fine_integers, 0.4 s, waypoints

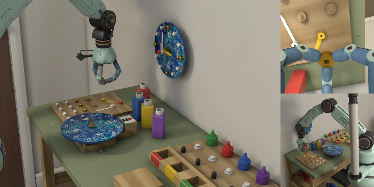R 517 205 84, 1 0 -100, 68 73 1, 20, tips 0 -19 132, 15 8 132, -15 8 132. Base. Camera -145 -1325 779, 43 81 -41, 88 -47 1
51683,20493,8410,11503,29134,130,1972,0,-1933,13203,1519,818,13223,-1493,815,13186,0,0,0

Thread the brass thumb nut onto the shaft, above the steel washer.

47854,14298,11647,3255,31210,-11,512,0,-1300,12816,489,229,12533,-448,323,12523,-17,-15,0
